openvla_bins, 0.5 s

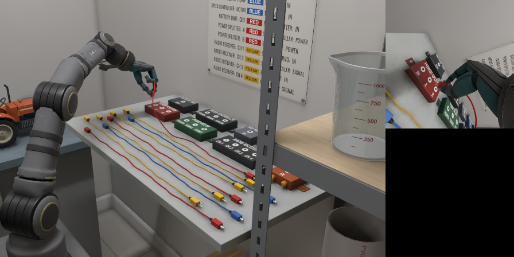R -133 -125 1360, 36 90 26, 73 -44 52, 2, tips 14 29 104, 13 49 105, 6 37 54. Base. Camera 511, 0 -92 -39

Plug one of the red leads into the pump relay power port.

134 128 128 116 130 119 0 128 128 128 128 128 128 128 128 128 128 128 128
